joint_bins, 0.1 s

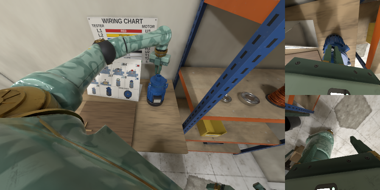R joints -10 43 -19 127 69 -113 81, 258 -288 -13, 0 -1 -100, -12 -99 1, 110. L joints 88 34 -80 65 119 -114 79, 592 267 215, 0 0 -100, 18 -98 0, 9. Torso joints 363. Base. Head 36 50. Camera 120 46 595, 52 38 -77, 59 -81 0

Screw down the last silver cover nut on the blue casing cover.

128 128 128 128 128 128 128 255 131 129 122 128 130 132 164 56 128 128 128 128 128 128
